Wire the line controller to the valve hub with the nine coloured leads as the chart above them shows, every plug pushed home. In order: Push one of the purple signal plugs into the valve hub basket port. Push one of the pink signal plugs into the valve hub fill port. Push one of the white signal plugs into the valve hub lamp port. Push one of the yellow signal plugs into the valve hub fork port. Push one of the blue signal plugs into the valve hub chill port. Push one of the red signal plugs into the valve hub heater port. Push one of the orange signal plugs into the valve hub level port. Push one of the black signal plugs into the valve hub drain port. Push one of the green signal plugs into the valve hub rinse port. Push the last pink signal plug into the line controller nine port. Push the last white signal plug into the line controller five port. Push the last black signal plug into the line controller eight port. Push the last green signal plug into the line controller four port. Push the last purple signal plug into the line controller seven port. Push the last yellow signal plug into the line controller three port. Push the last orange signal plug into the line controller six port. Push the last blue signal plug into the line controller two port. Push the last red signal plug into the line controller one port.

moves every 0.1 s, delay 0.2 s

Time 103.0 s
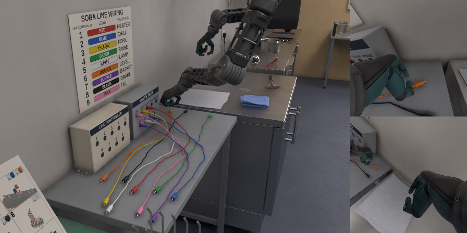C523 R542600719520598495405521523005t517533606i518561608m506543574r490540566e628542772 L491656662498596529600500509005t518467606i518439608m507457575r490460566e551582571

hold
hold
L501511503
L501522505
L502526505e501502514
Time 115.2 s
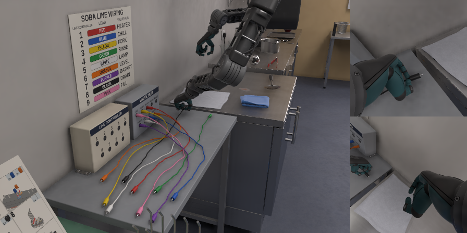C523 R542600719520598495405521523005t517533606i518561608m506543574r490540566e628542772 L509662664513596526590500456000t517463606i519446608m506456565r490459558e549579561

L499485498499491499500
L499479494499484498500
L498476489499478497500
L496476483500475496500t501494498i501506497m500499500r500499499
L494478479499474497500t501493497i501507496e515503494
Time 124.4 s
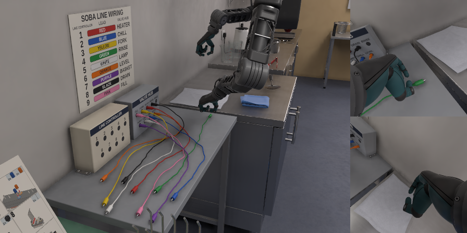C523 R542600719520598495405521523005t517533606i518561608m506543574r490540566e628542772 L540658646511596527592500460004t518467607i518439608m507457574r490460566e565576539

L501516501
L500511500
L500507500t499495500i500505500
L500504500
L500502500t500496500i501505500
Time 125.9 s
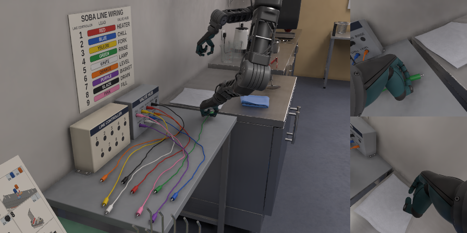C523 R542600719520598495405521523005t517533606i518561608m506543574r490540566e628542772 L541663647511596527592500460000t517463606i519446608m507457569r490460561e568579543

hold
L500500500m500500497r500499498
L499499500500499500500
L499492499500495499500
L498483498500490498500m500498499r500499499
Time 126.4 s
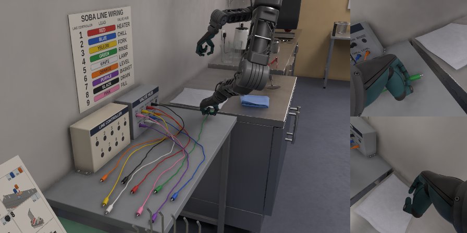C523 R542600719520598495405521523005t517533606i518561608m506543574r490540566e628542772 L541662647511596527592500460000t517463606i519446608m507457564r490459557e566578542

L494475496500483498500
L489472494500477497500
L483473492500473497500t501494498i501506497r500499500
L478476489500472496500t501493497i501507496e509504506
L475480488500472496500t502491496i502509495e506505509
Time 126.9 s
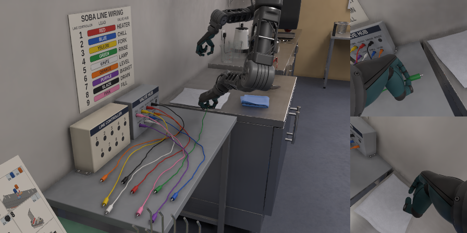C523 R542600719520598495405521523005t517533606i518561608m506543574r490540566e628542772 L538652646508595530599496486000t517463606i519446608m507455563r490457556e571579541

L472484487499472496500t502490495i502510494e505507513
L471488488499472497500t502489494i502511493e505509517
L470490487499472497500t502488493i501512492e503508519
L469492487500472497500e501508521
L468494488500472496500t502489494i501511493
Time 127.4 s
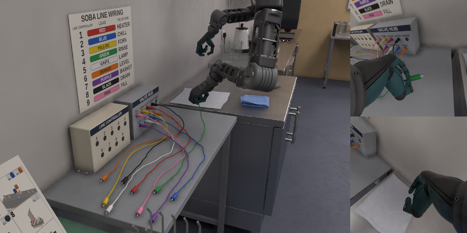C523 R542600719520598495405521523005t517533606i518561608m506543574r490540566e628542772 L524643640498595531593490535000t517462606i520447608m507455563r490457556e575582546

L468496489500472496500t501490495i501509494
L467497490499473496500t501492496i501508495
L467498490499473497500t501493497i499507496
L466499491500473497500t502494498i498506497e487505532
L469500493500474497500t502495498i501506497
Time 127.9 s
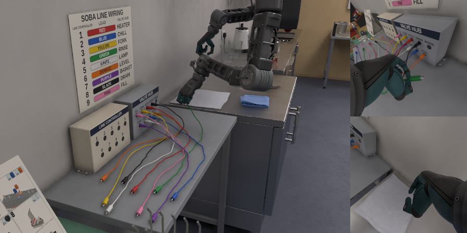C523 R542600719520598495405521523005t517533606i518561608m506543574r490540566e628542772 L507641633490595528565485574000t516462606i520447608m507455563r490457556e574586558

L471501496500477497500t502494497
L477502500499482498500t502493496i502507495
L481502502499487498500t501494497i501506496
L485501503500493499500
L487500504
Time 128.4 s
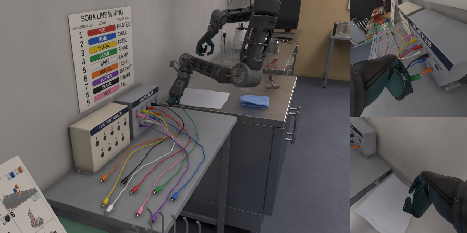C523 R542600719520598495405521523005t517533606i518561608m506543574r490540566e628542772 L493641631485596523531483594000t517463606i520446608m507455563r490457556e568588574

L493500503
hold
hold
hold
L495500501
L490500502
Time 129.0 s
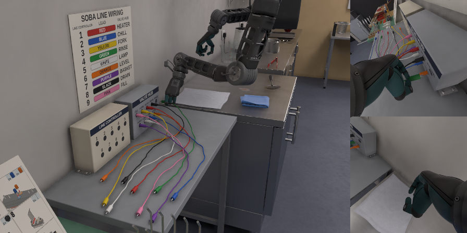C523 R542600719520598495405521523005t517533606i518561608m506543574r490540566e628542772 L489641632484596523527482595000t516463606i519446608m507455563r490457556e564587579

L488500503
L491500503
L493500503
L493500503
L494499504
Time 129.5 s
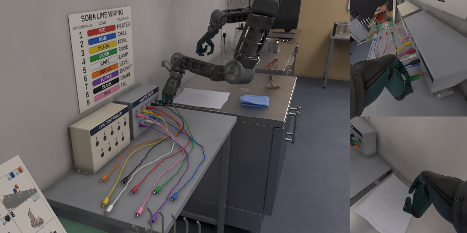C523 R542600719520598495405521523005t517533606i518561608m506543574r490540566e628542772 L485641633484596523527482595000t516463606i519446608m507455563r490457556e562586581

L495498506
L493497507t502493497i501507496
L490496506t503492496i502508495
L490495505500500501500t503491496i502510495
L491495505t503490495i503511494
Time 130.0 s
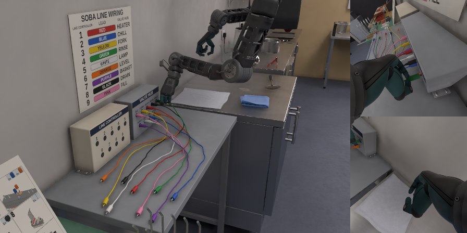C523 R542600719520598495405521523005t517533606i518561608m506543574r490540566e628542772 L483641635485596523527482595000t516463606i519446608m507455563r490457556e560585583

L491496507t503489494i502513492
L491497507t504488494i503514491
L490497506e492497502
L492498504
L494498502t504489494
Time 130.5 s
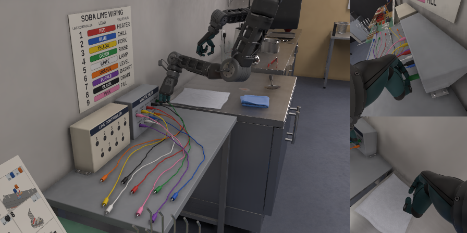C523 R542600719520598495405521523005t517533606i518561608m506543574r490540566e628542772 L481641636484596522526483595000t515461605i519445609m507455563r490457556e558585585

L498499502
L501499500
L504500498
L504501498
L503501498
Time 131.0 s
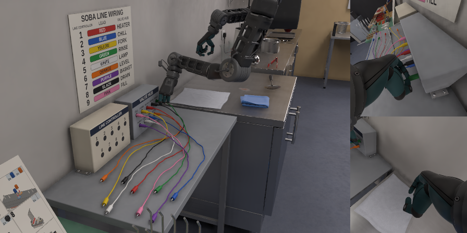C523 R542600719520598495405521523005t517533606i518561608m506543574r490540566e628541772 L481641636484596522527482595000t516461606i519445609m507455563r490457556e558585584

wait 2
L501500499t502489494i502511493m500500501r500501501
Lt501497497i501503496m500501505r500502504
Lt500505501i499494499m500501506r500501505
L501500499t500508501i499490500m499501505r500502507
Lt500508501i498490500m499500506r500502507
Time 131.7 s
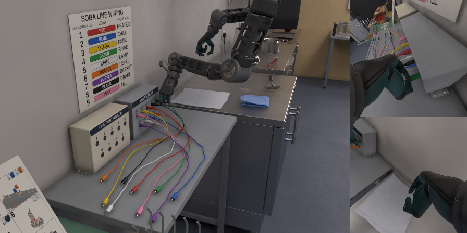C523 R542600719520598495405521523005t517533606i518561608m506543574r490540566e628541772 L482641636484596523527482595000t517462606i519446608m507455564r490458557e559585583

L500498500t500505500i499495500m500500502r500501505
L501493499t500501500m500500502
L504487498i500501500m500500502
L509483494499502499500
L514480490499506499500m500500502
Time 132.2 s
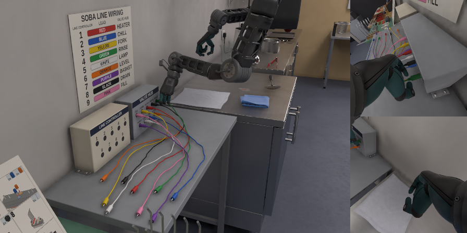C523 R542600719520598495405521523005t517533606i518561608m506543574r490540566e628541772 L482640635484596523527482595009t517470607i518436608m506456571r490460566e559585583

L518476483498514499500
L520472477498521498500m500500501e508500456
L521471473497527497500e505495446
L521471471496532497500
L520472470496534496500
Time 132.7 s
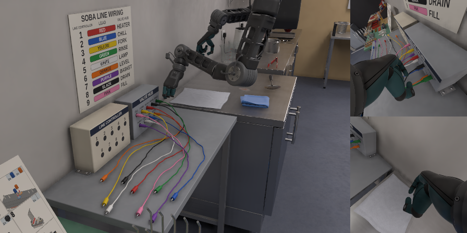C523 R542600720520598495405521523005t517533606i518561608m506543574r490540566e628541772 L489629629489597523543484589008t517470607i518436608m506456574r490460566e563586571

L519473469496534496500
L518474469496534496500
L519474468496535497500e501465440
L518475467496534497500e500457439
L518475467496534496500
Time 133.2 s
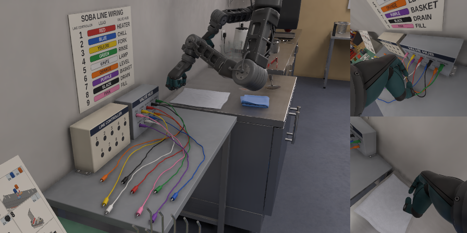C523 R542600719520598495405521523005t517533606i518561608m506543574r490540566e628541772 L500615614507598517584485553008t517470607i518436608m506456574r490460566e565578541

L517477470496534496500
L515480474497533496500
L512484479497529497500
L509488484498522497500
L505493491499513498500
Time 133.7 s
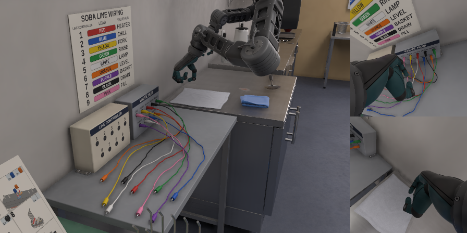C523 R542600719520598495405521523005t517533606i518561608m506543574r490540566e628541772 L509603597518598501598482497008t517470607i518436608m506456574r490460566e565553513

hold
hold
hold
hold
hold
